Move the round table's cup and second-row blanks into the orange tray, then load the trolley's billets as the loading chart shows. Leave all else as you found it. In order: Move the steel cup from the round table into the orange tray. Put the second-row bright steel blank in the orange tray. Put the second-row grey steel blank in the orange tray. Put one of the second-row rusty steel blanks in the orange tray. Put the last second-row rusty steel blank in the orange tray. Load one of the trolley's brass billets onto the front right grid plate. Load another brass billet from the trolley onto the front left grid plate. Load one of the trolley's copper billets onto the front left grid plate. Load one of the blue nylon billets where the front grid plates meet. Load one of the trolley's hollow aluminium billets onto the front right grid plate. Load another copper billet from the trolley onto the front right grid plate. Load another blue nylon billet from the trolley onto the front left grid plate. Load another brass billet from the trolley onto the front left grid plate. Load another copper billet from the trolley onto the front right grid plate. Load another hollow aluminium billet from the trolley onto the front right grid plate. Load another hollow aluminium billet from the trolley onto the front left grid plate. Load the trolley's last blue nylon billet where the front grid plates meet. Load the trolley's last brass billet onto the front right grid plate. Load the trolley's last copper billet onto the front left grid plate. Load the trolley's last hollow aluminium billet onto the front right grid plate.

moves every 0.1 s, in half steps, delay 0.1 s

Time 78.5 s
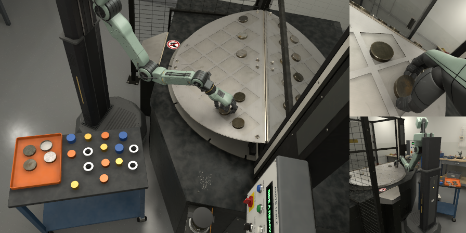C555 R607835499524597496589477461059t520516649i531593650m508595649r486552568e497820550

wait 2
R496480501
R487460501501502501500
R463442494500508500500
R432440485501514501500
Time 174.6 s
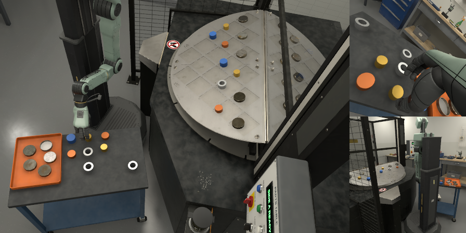C555 R412874479500600500499500400064t520514649i531598650m508598650r487548580e441843583

R499538499t500505500i500495500m500494500
R499546499
R499546499t500505500i500495500m500494500
R500544500t500504500i500494500m500494500
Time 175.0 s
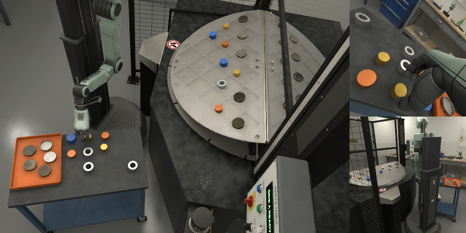C555 R412882478500600500499500400055t520519649i531594650m508592650r487548580e442843585

R499538501t500504500i500494500m500494500
R500528500t500504500i500494500m500494500
R500518500t500504500i500493500m500494500
Rt499504500i500493500m500494500
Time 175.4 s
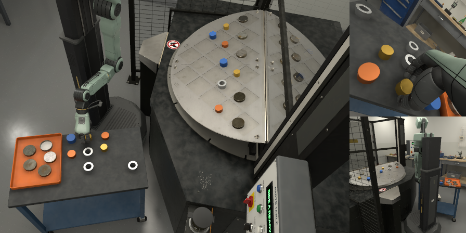C555 R412889478500600500499500400042t520524649i531585650m508584650r487548580e442843586

R500502500t499504500i500493500m500494500
Rt500504500i500493499m500499499
Rt500501500i500493499
Rt501513497i499493498m500492497r500500499
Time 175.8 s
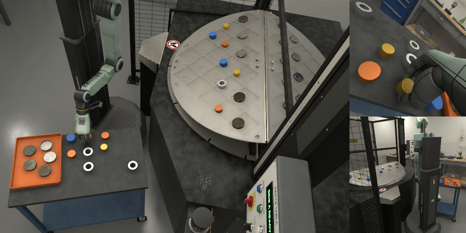C555 R412890478500600500499500400035t519526649i531579650m508581650r487548580e442843586

Rt502525494i498488497m500487496r500500496
Rt502524494
Rt503527493i498487496m499488496r500500496
Rr500500497
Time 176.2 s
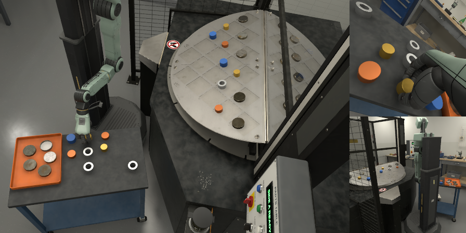C555 R412890478500600500499500400032t519528649i531578650m508579649r487548576e442843586

Rr500500497
R500496500r500500497
R500478500r500501497
R501454499t503528492i498487496m500487495r500501497
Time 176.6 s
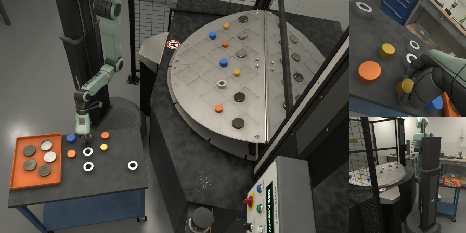C555 R412889478500600500499500400031t519528649i531578650m507579650r487548572e442843586

R509424497500498500500t503532490i497485495m500485494r500501497
R523406495499494499500t504535488i497483494m500484493r500501497
R555424485499486499500t504537487i497482494m500483493r500501498
R587452477497480497500r500502499
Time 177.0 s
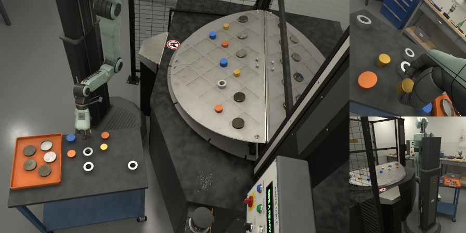C555 R415873477500600499502499400031t519529648i531578650m508579650r487550568e441843583

R604468475497476497500
R608472476497474497500
R608474482496476496500
R608474490496476496500
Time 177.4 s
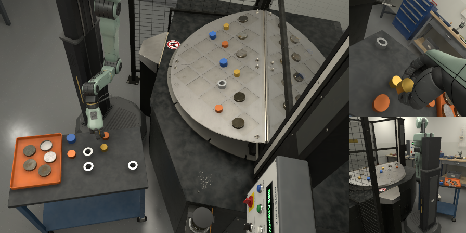C555 R438866472501600497520497402031t519529648i531578650m508579650r487552568e441843580

R607472502496478496500
R607470513496480496500
R606470526497480497500
R604468533499482496500
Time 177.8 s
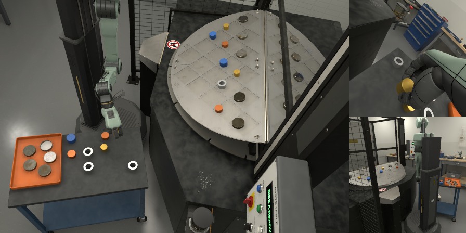C555 R462860473503600495536494407031t519529648i531578650m508579650r487552568e442843580

R601470538499484496500
R598470541497486497500
R598470544499486496500
R600470545499484496500
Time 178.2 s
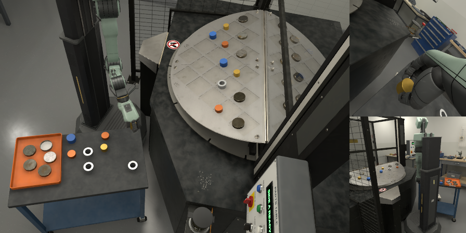C555 R484854481505600494546492412031t519529648i531578650m508579650r487552568e443843581

R600470545497484497500
R598470544499486496500
R595470550499484496500
R591470559499484496500
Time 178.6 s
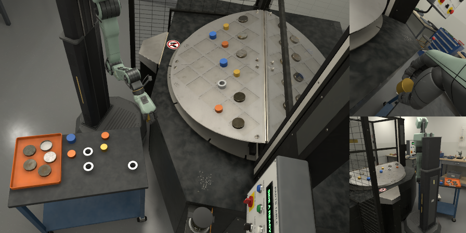C555 R506848491507599493555490417031t519529648i531578650m508579650r487552568e445843579

R585472568497484497500
R579472573499484499500
R572474580500484497500
R565476587499484496500
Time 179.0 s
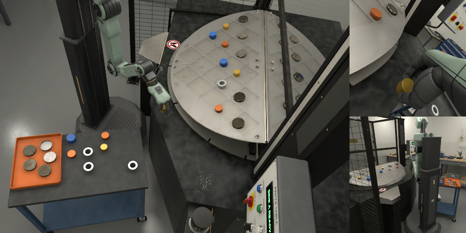C555 R524842507509599492565488425031t519529648i531578650m508579650r487552568e448843578

R561478591499484496500
R558478594500484497500
R555478594499482499500m499482492
R555480594499482499500
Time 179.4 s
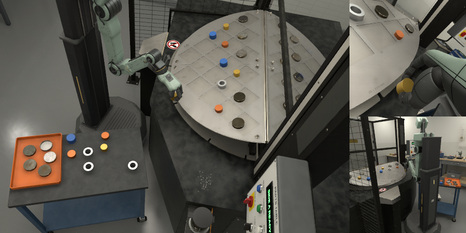C555 R538838527511599491573485433031t519529648i531578650m508579650r487552568e450843580

R555478594500484497500
R554478596500484497500
R548482598499480499500
R541488602499478499500
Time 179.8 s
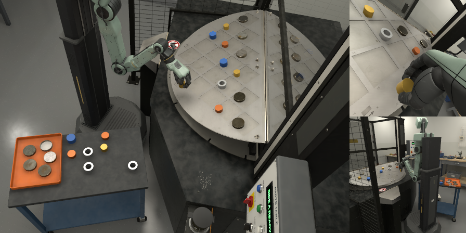C555 R550833548514599491581483443031t519529648i531578650m508579650r487552568e456842582

R532490605499476496500
R525494606499474496500
R520498609499472499500
R520498609497470497500
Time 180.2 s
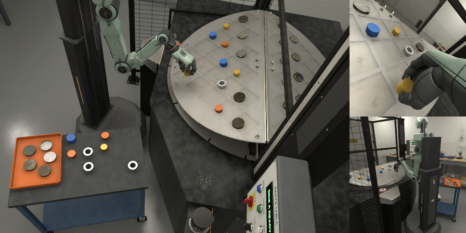C555 R557832572517598491589481460031t519529648i531578650m508579650r487552568e457842585

R531498604497470497500
R542496598497470497500
R558492591497472497500
R569490583497472497500
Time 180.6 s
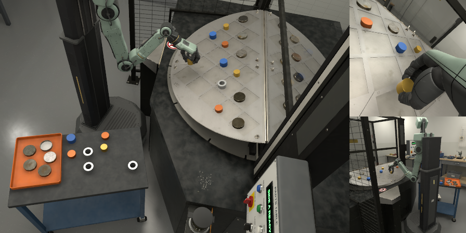C555 R567831597521597491596478483031t519529648i531578650m508579650r487552568e464841589

R581488575499474499500
R585488568500476497500
R588486565499476496500
R585490562499478496500
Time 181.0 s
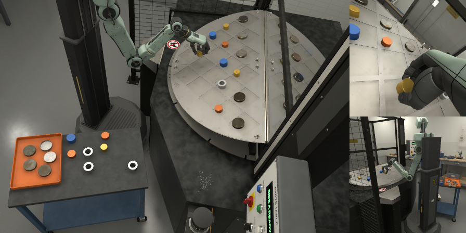C555 R583830612523597493597477500031t520529648i531578650m508579650r487552568e479836595

R574516548499482496500
R558544528500488497500
R535552510500494497500
R516544499
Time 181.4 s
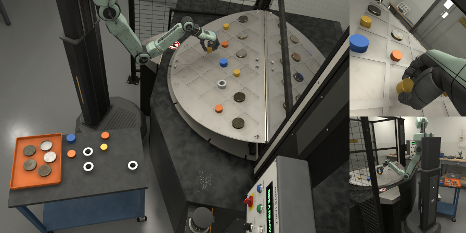C555 R598836621524597495597477511031t520529648i531578650m508579650r487552568e485833597

R500532497
R493520498
R489510500
R487504501
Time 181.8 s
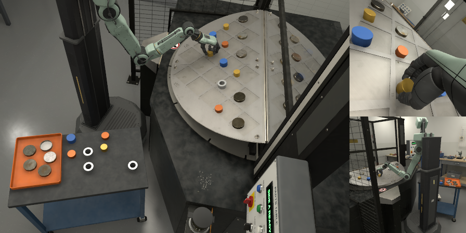C555 R597842621526597495596475512031t520529649i531578650m508579649r487552568e481835596

R492502500
hold
R496502501
hold
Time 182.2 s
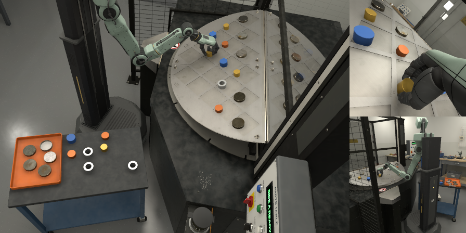C555 R597842621526596495596475512031t519529648i531578650m508579650r487552568e480835595

R496504501t503527492i498486496m499486494
R499504501t501509498i499495499m500495498
Rt500499500i499500500m501500500
R500502500i500501500m501500500
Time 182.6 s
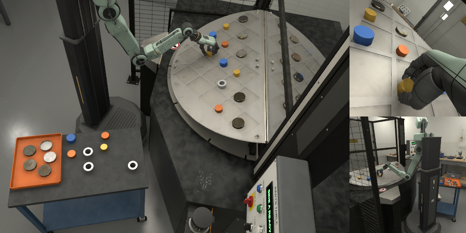C555 R597842621526596495596475512033t519528648i531580651m508580650r487552568e480835595

Rt500499500m500501500
Ri500501500
R499500501t501498500i500503500m500502500
R493480501t501495500i500508500m500506500r500499503
R484456501t500493500i500510499m500511499r500499506
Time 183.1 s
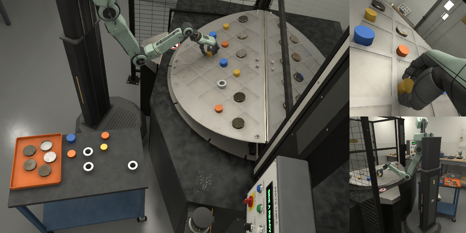C555 R596842621525597495596475512038t519526649i531582651m508583650r487552568e481835596

R468434492501504501500t500492500i500511499m500512499r500499506
R449426477501508501500t500491500i500510500m500511500r500499506
R433458448501516501500t500493500i500508500r500498505
R421498421503524503500r500498505
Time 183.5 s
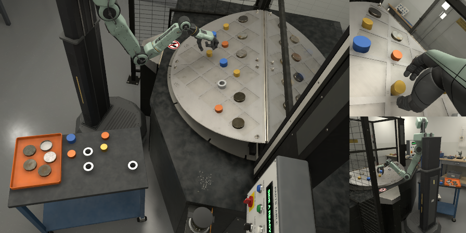C555 R588828618526596495596475507061t520516649i531596650m508597649r487550575e479836595

R417518411504526504500
R418520407504526504500m500501500
R424520404504528504500
R431518397501528504500
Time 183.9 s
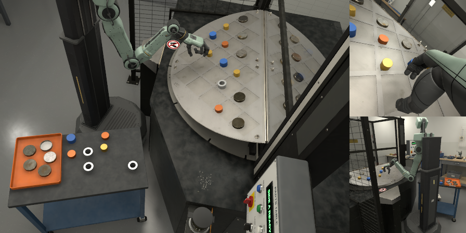C555 R570831598523597494596476488067t519513649i531599650m508599650r487548579e462841588

R441512390501528504500
R449510385503528506500
R459508381501526504500
R469504379503526503500
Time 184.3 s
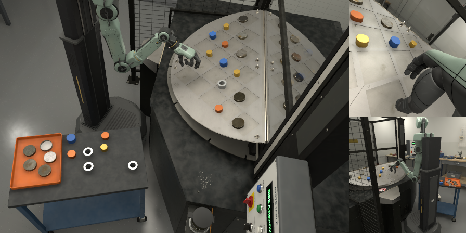C555 R556834571519598492592480466067t519513649i531599650m508599650r487548579e453843584

R471504378503526503500
R471504378500524503500
R461508379500524503500
R451512383500524503500
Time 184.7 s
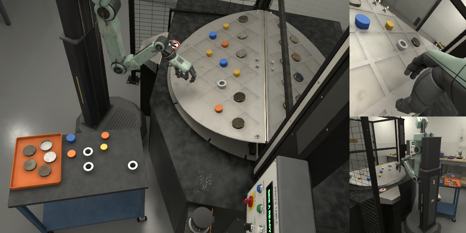C555 R550835548516598492585482451067t519513649i531599650m508599650r487548579e452843581

R439518392500522503500
R431522397501520501500
R424526404501518501500
R419530408500518503500
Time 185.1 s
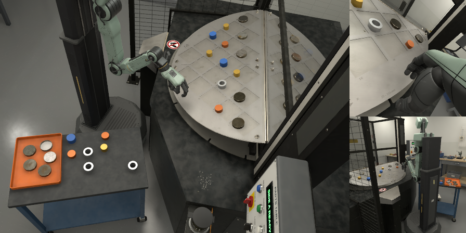C555 R536839525514599492577484438067t519513649i531599650m508599650r487548579e447843581

R417532411500516503500
R415532412500516503500
R415532412500516503500
R415532412500516503500
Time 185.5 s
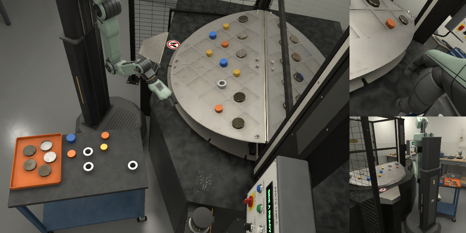C555 R518845505512599492570486430067t519513649i531599650m508599650r487548579e443843582

R414532414500518503500
R411530417500518503500
R405528425501518504500
R399528433501518504500
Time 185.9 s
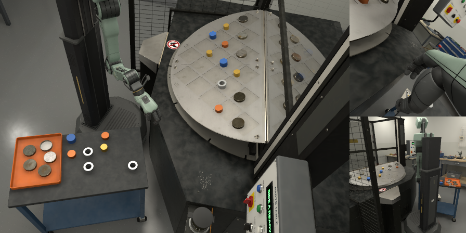C555 R499852487510599492561488422067t519513649i531599650m508599650r487548579e443843580

R392526443503520503500
R386524454503520503500
R382522464501520504500
R379522473501522504500
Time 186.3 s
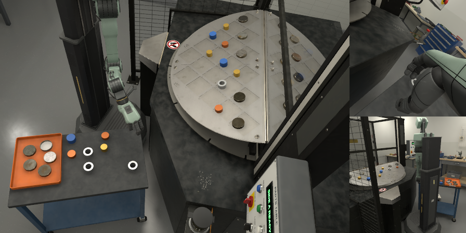C555 R475857476508599494549491414067t519513649i531599650m508599650r487548579e442843579

R377520477501522504500
R379520478501522504500
R380520474503522503500
R380524471504522504500
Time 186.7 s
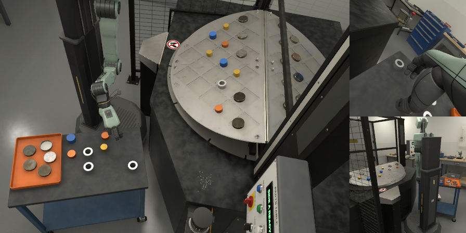C555 R448862471506600494535492407067t519513649i531599650m508599650r487548579e440843577

R380524466503524506500
R383524463503526506500
R383524460504528504500
R385526456504530504500
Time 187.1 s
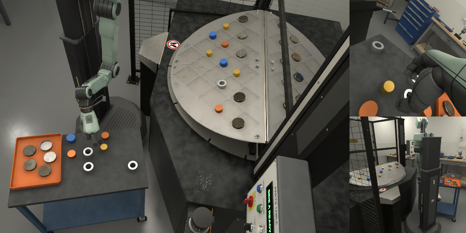C555 R422867463504600496518496402067t519513649i531599650m508599650r487548579e435842569

R389528452506530506500
R396526453504528504500
R416520462501524504500
R440514475501516504500
